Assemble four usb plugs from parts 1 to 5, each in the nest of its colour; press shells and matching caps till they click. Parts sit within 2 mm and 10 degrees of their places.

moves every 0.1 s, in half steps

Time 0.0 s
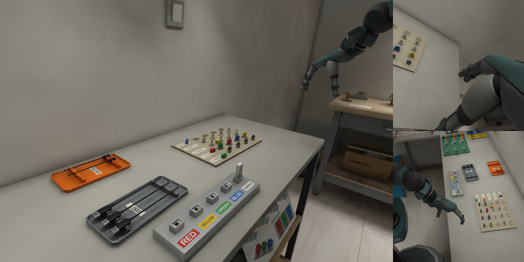C520 R604527435499600499458500591096t515488623i521606624m504606625e656449334

hold
Rm500498500
Ri498500500m500481499
Ri496500500m500456485
Ri495500500m501445462
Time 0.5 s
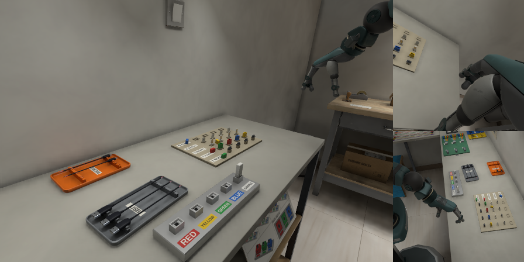C520 R604527435499600499458500591086t515488623i518605624m504572617e656449334

Rm502459456
Ri498500500m502482469
Rm501496487
Rm500499494
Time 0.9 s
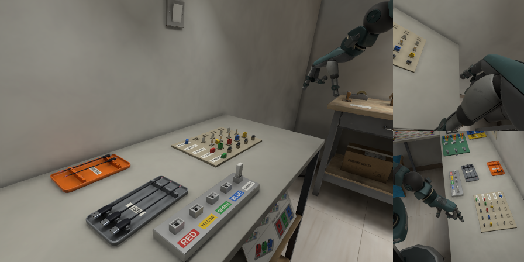C520 R604527435499600499458500591071t515488623i516605624m506544579e656449334

Rm500500495
B500500502
B500500507
B501500515
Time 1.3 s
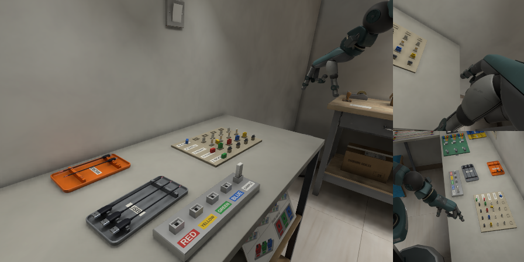C520 R603527435499600499457500590072t515488623i516605624m506544574e656449334

B501500523
B501500530
B501500537
B502500543
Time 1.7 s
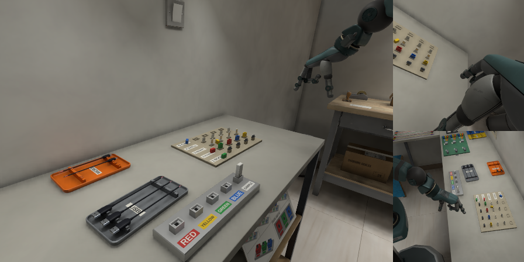C520 R594527428499600499448500586072t515488623i516605624m506544574e657449334

R498500499 B502500549
B502500555
B502500561
B503500565
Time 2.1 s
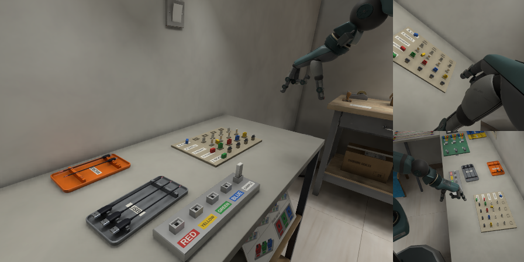C520 R579527416499600499434500575072t515488623i516605624m506544574e657449334

B503500570
R498500499 B503500574
B503500577
B503500580
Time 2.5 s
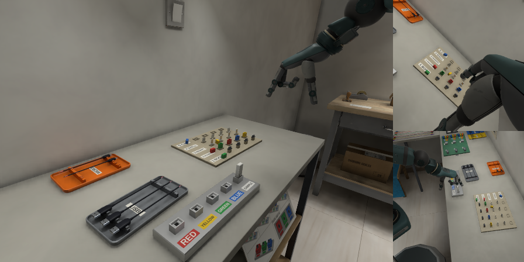C520 R563527396500600499419500559072t515488623i516605624m506544574e658449334

B503500582
B503500584
B503500584
B503500585
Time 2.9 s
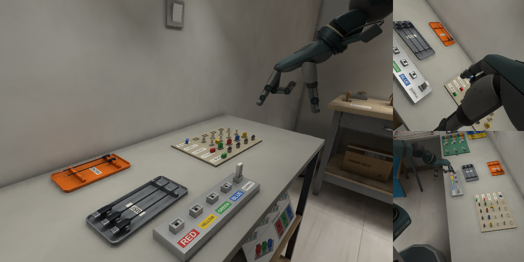C520 R552527370500600499407500537072t515488623i516605624m506544574e659449333

R501500498 B504500584
B504500584
B503500582
B503500579
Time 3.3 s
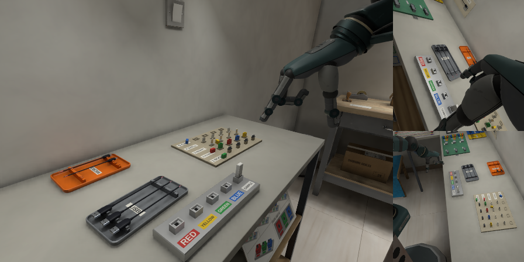C520 R547527342500600499401500513072t515488623i516605624m506544574e660449333

B503500575
B503500572
R500500500 B503500568
B503500563
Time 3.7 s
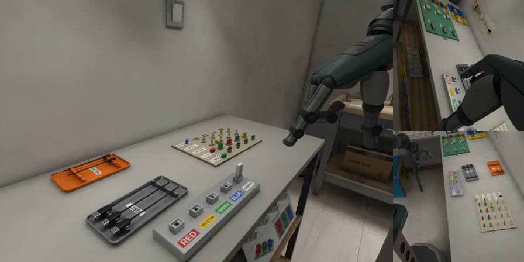C520 R548527318500600499400500491072t515488623i516605624m506544574e661449334

B502500557
B502500551
B502500545
B502500539
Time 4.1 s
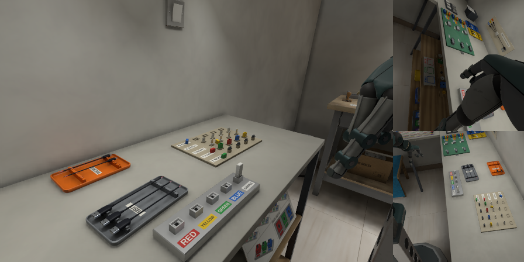C520 R552527302501600499403500477072t515488623i516605624m506544574e661449334

R500500500 B501500532
R499500502 B501500525
B501500518
B501500511
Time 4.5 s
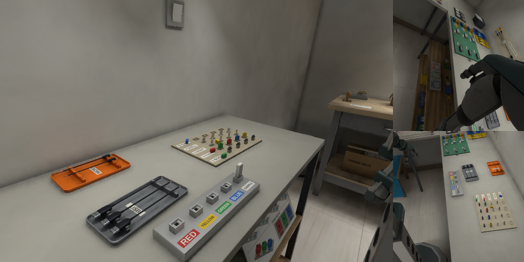C520 R555527295501600499405500470072t515488623i516605624m506544574e661449334

hold
hold
hold
R495500515500504500500t500508501i500493501 B500500500
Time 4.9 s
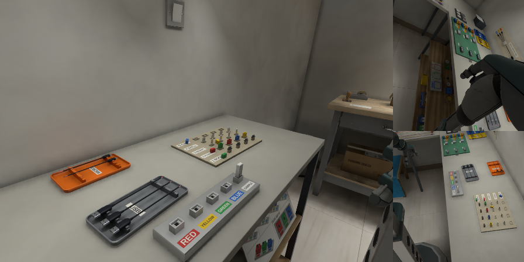C520 R555527295501600499405500470071t515488623i516605624m506544574e661449334

R495500517t500512501i500489501
R498500508500502500500t500514501i500486501
Rt500513500i500487500
Rt500513500i500487500
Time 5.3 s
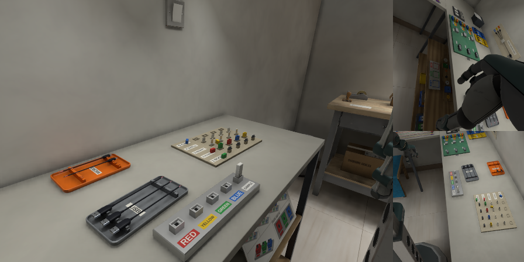C520 R554527297501600499404500472046t515505624i516588625m506544574e662449334

Rt500513500i500487500
Rt500512500i500487500
Rt500511500i500488500
Rt500509500i500488500
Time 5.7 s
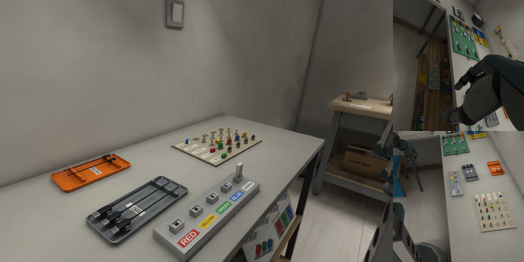C520 R554527297501600499404500472023t515519624i516572625m506543574e662449334

Rt500509500i500490500
Rt500509500i499495500
Rt500501499i500497499
Rt501515496i502484495m500500498
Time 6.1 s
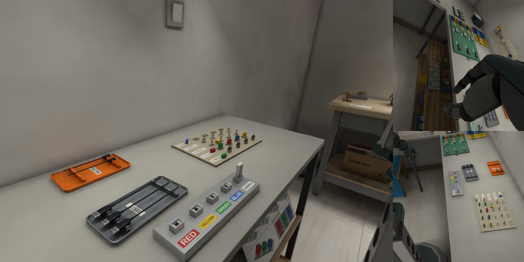C520 R554527297500600499404500472012t515527624i516564625m506543574e662449334

R499500502t500502500i500498500m500500501
R489502515500506500500t501516496i502487496m500500499
R473504538500512500500t500495502i499508503
R458506560500520500500t500496502i499507502m500500501
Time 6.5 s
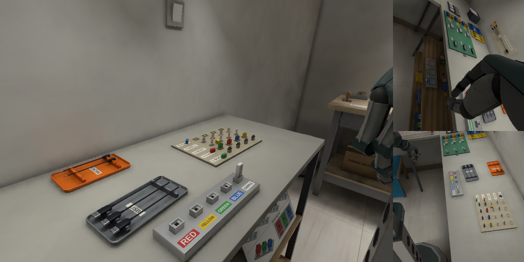C520 R551528302501600499403500478001t516535623i516558624m506544573e660449333

R446506579500524500500
R442506591500526500500m500500501
R442508597500528500500
R448512603502526501500
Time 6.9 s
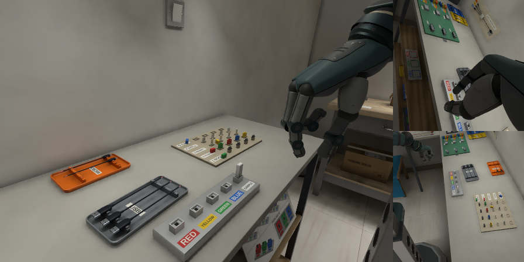C520 R539529320501600499400501497008t516530625i516563625m506544574e652447329

R457516608502526501500
R463516610502526501500
R467518611502526501500
R471520612502526501500
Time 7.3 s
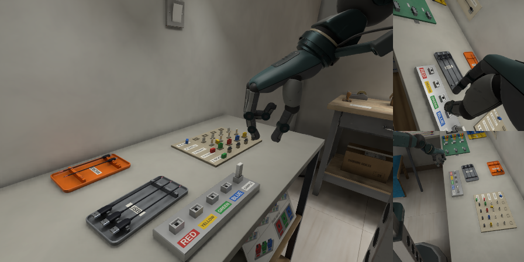C520 R531533342501600499401501516008t516530625i516563625m506544574e642447329

R476522614502524501500
R487524613502524501500
R494524613502524501500
R499526615502524501500
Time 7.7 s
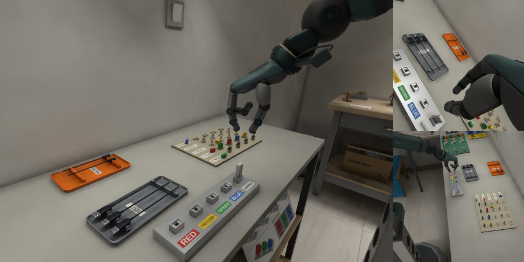C520 R528538365501600499406501533008t516530625i516563625m506544574e633448333

R502528614502524501500
R506530615502522501500
R509528612502522501500
R518530610502522501500
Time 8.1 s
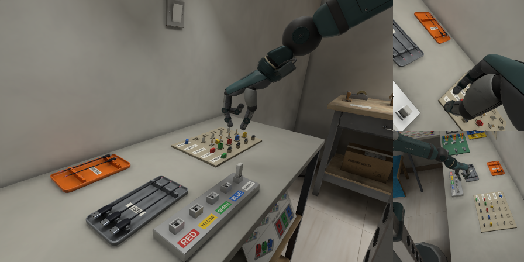C520 R528544388500600499413501549008t516530625i516563625m506544574e625450339

R524532610502522501500
R531536608502522501500
R534536605502520501500
R534534599502518501500
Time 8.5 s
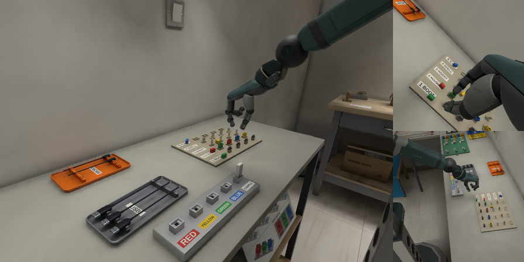C520 R533551407500600499420501560008t516530625i516563625m506544574e620453348

R532530592502518501500
R528524578500514500500
R522520564502512501500
R515512540
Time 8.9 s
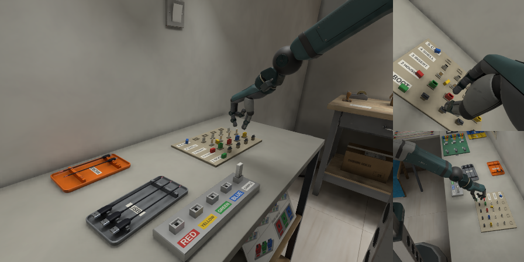C520 R539557424500600500428500569008t516530625i516563625m506544574e617457355

hold
R503500505500500500500
hold
R502500501
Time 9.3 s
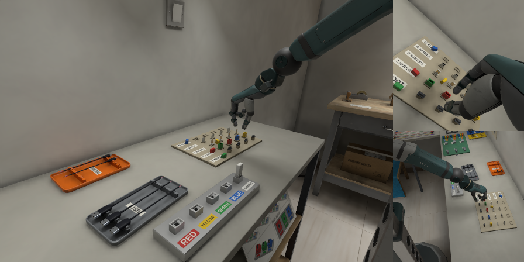C520 R539557426500600500428500569008t516530625i516563625m506544574e616457357

B494500498
B480500493
B464500487
B454501483
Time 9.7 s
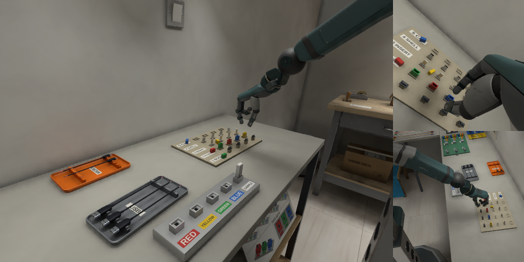C520 R548557437500600500430500571008t516530625i516563625m506544574e622457363

B454501482
B463501486
B479500493
hold
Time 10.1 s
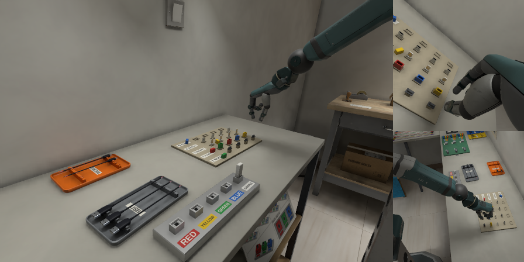C520 R560557451500600500432500574008t516530625i516563625m506544574e633457377

hold
hold
hold
hold
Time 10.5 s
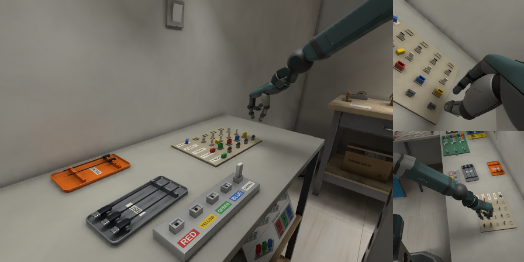C520 R560557450500600500432500574008t516530625i516563625m506544574e633457377

hold
hold
hold
R498522499
R499544497
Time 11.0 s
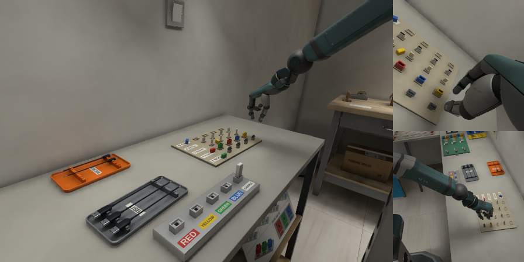C520 R560558450500600500432500573008t516530625i516563625m506544574e632457377

R499554497
R499552497
R498548499
R498538499
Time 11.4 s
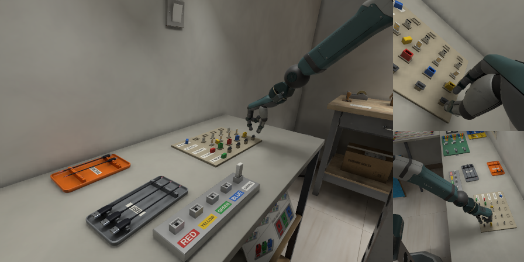C520 R559569450500600500432500573008t516530625i516563625m506544574e628461381

R500528500
R500520500
hold
hold
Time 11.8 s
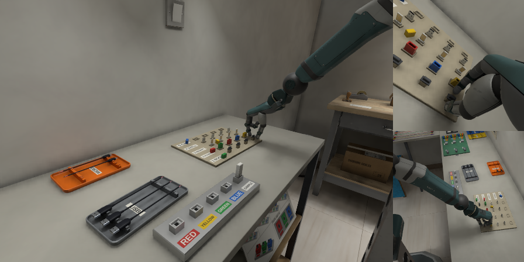C520 R559574450500600500432500573008t516530625i516563625m506544574e626463383

hold
hold
R500500500t499507500i500495500
hold
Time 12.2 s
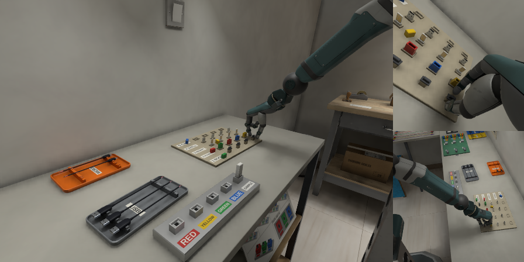C520 R559574450500600500432500573007t515531625i516563626m506544574e626463383

Ri501494500
Rt500504499i500497499
Rt501508498i501493498m500500498
Rt500501499i500498500m499500500
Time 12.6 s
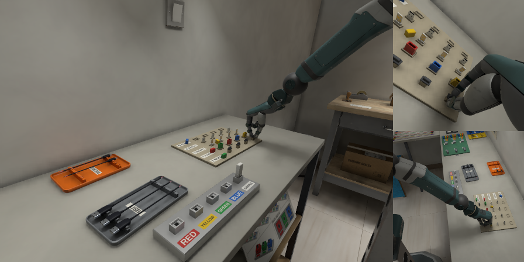C520 R559574450500600500432500573000t515538625i516557625m506544574e626463383

Rt500503499i500498500m499500500
Rt501506498i501495498m500500498
R500500500m501500497
R500494500t501507498i501495498m501500497
R500488500m500500497
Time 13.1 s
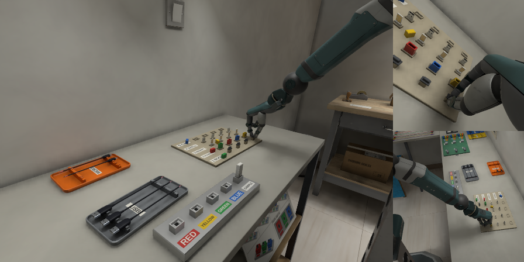C520 R559574450500600500432500573000t515539624i516555625m506544571e627462383

R500472500m500500497
R503454499m500500497
R509438490
R521430479
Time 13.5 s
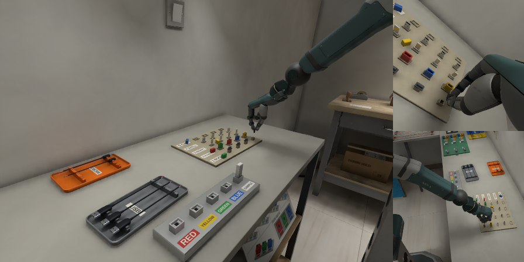C520 R560565449500600500432500573000t515539624i516555625m506544568e630459379

R541446463
R559468447
R564486443m500500499
R562496442498502499500
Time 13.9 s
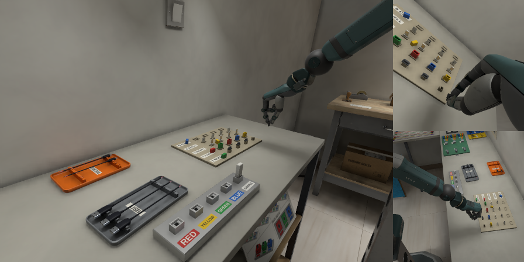C520 R571556439500600501432499574000t515539624i516555625m506544567e641452367

R553500452498502499500
R541500465
R523502480t501507498i501493498m500501498
hold
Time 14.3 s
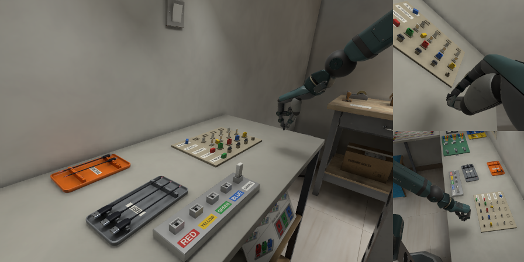C520 R580556431500600500433500574000t515539624i516555625m506544566e648449360

Rm500500497
hold
Rt501506498i501496498m500500498
Rt501505499m500501500 B506500501
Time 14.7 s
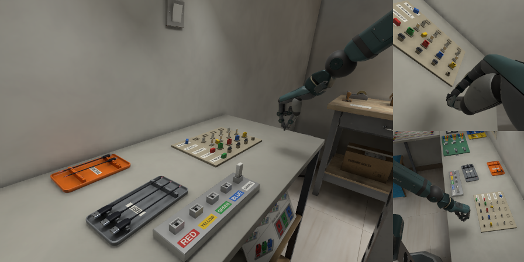C520 R580556431500600500433500574000t515539624i517555625m507544563e648449360

Ri500497499m500500501 B516500501
Rt501506498i501494498 B527500503
Rt501507497 B537500505
Rt501506498i501494498m500500499 B547500507
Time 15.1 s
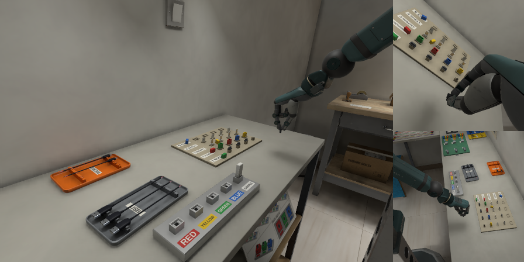C520 R573556423500600500433500574000t515540624i517556625m507544564e641449353

Ri501493498 B554501507
Rt501507498 B560501508
B564501506
Rt501507498 B567501505
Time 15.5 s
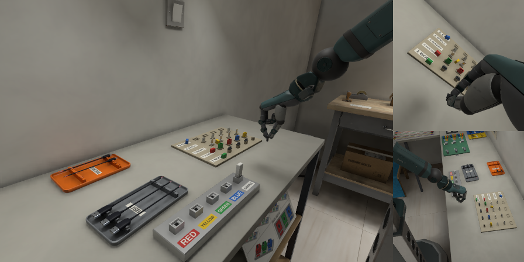C520 R555556402500600500431500573000t515540624i517555625m507545563e624449333

Rt501505498i500495498 B567501506
R502500501500500500500t501504499i500496499m500500501 B566500505
R500500500t501503499i500497499m500500502 B561500505
Rt500504499 B556500506
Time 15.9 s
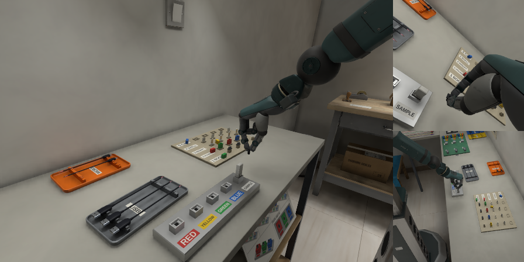C520 R535556378500600500430500572000t515539624i516556625m507544564e606449311

Rt500503499m500500502 B549500506
Ri500498499m500500502 B540500504
Rm500499502 B530500503
Rm500499502 B519500502
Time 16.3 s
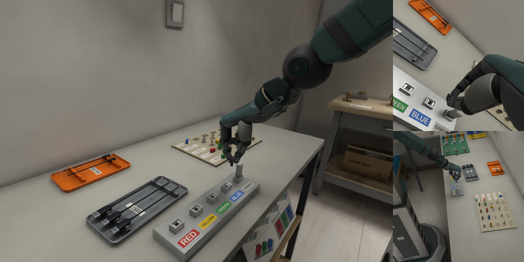C520 R523556363500600500429500571000t515539624i516556625m507544567e595449297

Rt501506498i501494498m500500501 B508500501
Rt501507498i501492498m500501498
Rm500500497
Rt501507498m500500497
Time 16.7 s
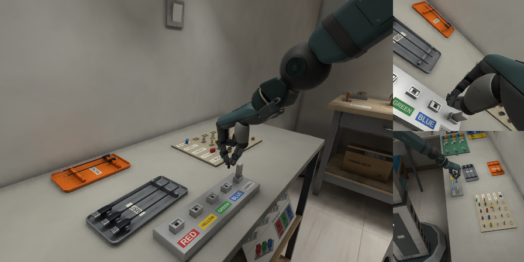C520 R522556361500600500429500570000t515539624i516555625m507544566e594449295

Rt501506498i501495498m500501498
Rt501504499i501497499m500501499
Rt500503499i500498499m500500501
Rt500502499i500499499m500499503
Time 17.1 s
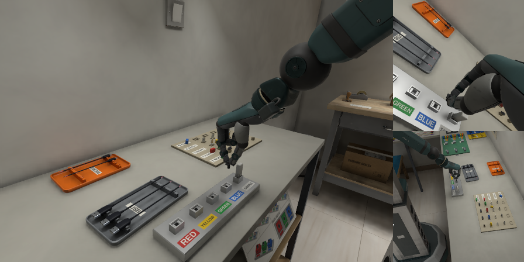C520 R522556361500600500429500570000t515539624i517555625m507545564e594449295

Rm500499504
Rm500499504
R500502500t501505499i501495499
R500518500503502505500t501507498i501493498m500500499
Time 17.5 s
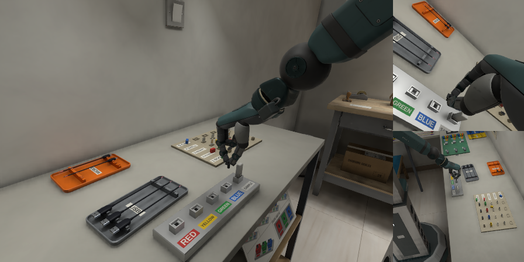C520 R522557361500600500429500570000t515539624i516556625m507543569e594449295

R503534499506504508500i501492498m500500497
R503542499504502508500i501493498
R502540501t501506498i501495498m500500497
R502532501501500503500t501504499i501496499m500501498
